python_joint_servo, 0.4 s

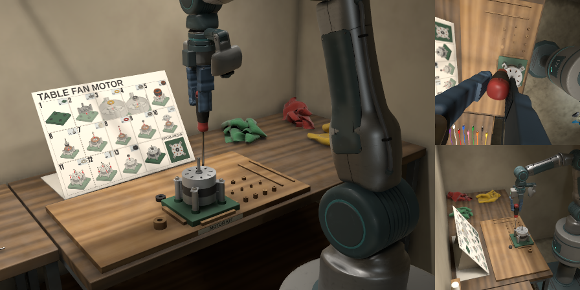R joints -3 9 96 0 74 -82, 506 24 263, 0 1 -100, -100 10 0, 31. Torso joints 52. Base. Camera -441 611 579, 78 -51 -35, -56 -83 -2
arm.servo_j([-0.048, 0.156, 1.682, 0.006, 1.297, -1.426])
arm.gripper.move(0.031)
torso.move(0.052)
base.move(0.000, 0.000, 0.000)

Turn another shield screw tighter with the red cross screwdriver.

arm.servo_j([-0.066, 0.165, 1.680, 0.014, 1.283, -0.635])
arm.gripper.move(0.022)
